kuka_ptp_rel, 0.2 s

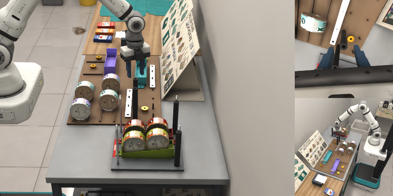R joints -10 31 106 0 43 75, 571 92 188, 0 0 -100, 91 42 0, 45. Torso joints 610. Base. Camera 616 -1439 1044, 0 84 -54, 100 0 1

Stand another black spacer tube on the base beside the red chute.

PTP_REL {A1 -0.04, A2 1.81, A3 0.72, A4 -0.01, A5 -2.53, A6 0.05}
